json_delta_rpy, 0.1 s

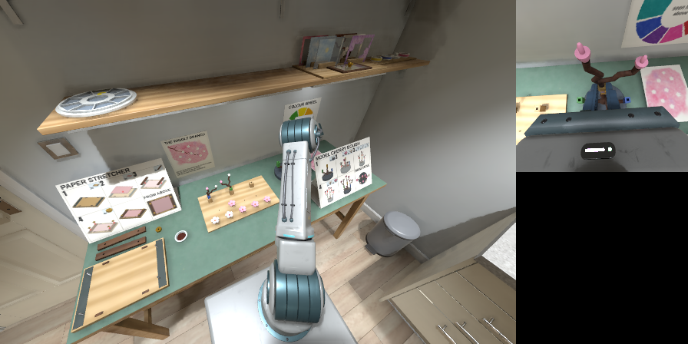R 694 -404 235, 69 3 -73, 6 -100 1, 14. Camera -1 116 812, 66 -29 -69, -41 -91 0

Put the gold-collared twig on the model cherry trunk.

{"arm": {"position": {"x": 1.5, "y": -0.5, "z": -2.7}, "grip": 0.00}}
